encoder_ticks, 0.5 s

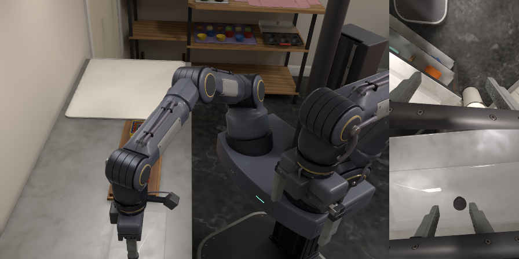R joints -30 71 -1 34 -17 85 65, 599 85 94, 0 0 -100, 53 85 0, 50. L joints -16 0 -17 88 -20 92 -2, 372 328 291, 0 0 -100, 0 100 0, 110. Torso joints 438. Base. Camera 812 610 833, -46 -66 -60, -84 54 4
1704,2859,2041,2440,1860,3011,2785,50,1867,2044,1856,3052,1818,3090,2029,110,438,0,0,2048

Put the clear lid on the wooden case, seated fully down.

1707,2908,2039,2380,1861,3021,2784,50,1867,2044,1856,3052,1818,3090,2030,110,438,0,0,2048
